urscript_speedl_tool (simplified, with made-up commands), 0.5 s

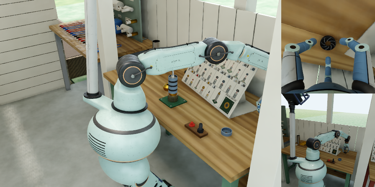R 618 843 1255, 0 100 0, -34 0 94, 70, tips 0 -43 146, 37 21 147, -37 22 146. Base. Camera 880, -3 49 87, 100 6 0

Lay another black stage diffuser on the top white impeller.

speedl(in_tool([-0.001, -0.001, 0.042, 0.00, 0.00, 0.00]), a=5)
rq_move(160)
set_thumb([0.000, 0.017, 0.000])
set_index([-0.015, -0.008, 0.000])
set_middle([0.012, -0.007, 0.000])
set_base([0.000, 0.000, 0.000])
